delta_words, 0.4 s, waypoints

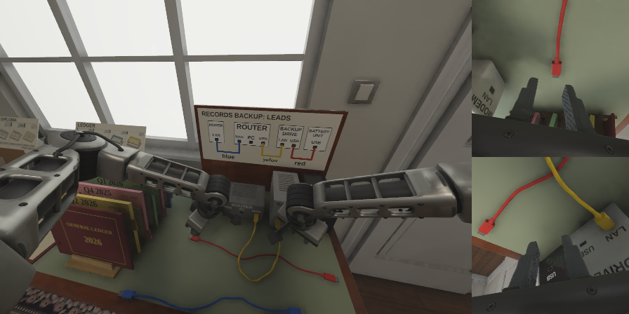R 194 442 293, 26 93 25, -67 0 74, 31. L -121 451 329, -37 91 19, -46 0 -89, 34. Base. Camera 520, 0 50 87, 100 0 0

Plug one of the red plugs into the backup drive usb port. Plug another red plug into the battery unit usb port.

R right 28 down 7 near 30 cw 22 L left 15 down 8 near 1 ccw 8 B500500500
